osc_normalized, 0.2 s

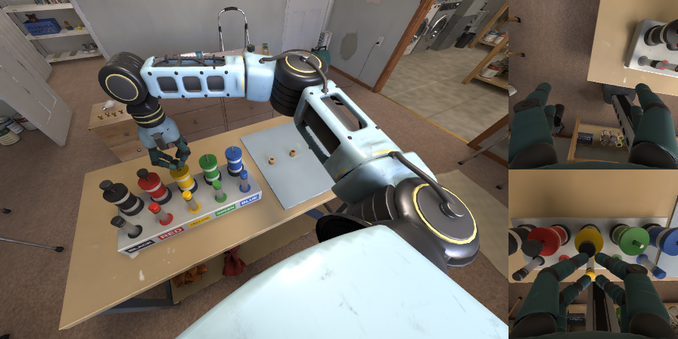R 499 -44 231, 0 -1 -100, -17 -99 1, 7, tips 18 -13 131, 19 10 130, -19 11 130, -19 -11 130. L 443 362 322, 0 0 -100, 0 -100 0, 112, tips 19 66 131, 19 -66 131, -19 -66 131, -19 66 131. Base. Head -35 52. Camera 116 -42 591, 50 -36 -79, -58 -81 0

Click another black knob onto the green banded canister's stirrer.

[-0.113, -0.234, 0.043, 0.000, 0.000, 0.000, -0.27, 0.000, -0.083, -0.005, 0.000, 0.093, -0.001, 0.000, 0.086, -0.003, 0.000, -0.086, -0.003, -0.002, 0.001, 0.001, 0.000, 0.000, 0.000, -1.00, 0.000, 0.000, 0.000, 0.000, 0.000, 0.000, 0.000, 0.000, 0.000, 0.000, 0.000, 0.000, 0.000, 0.000, 0.000, 0.000, 0.000]
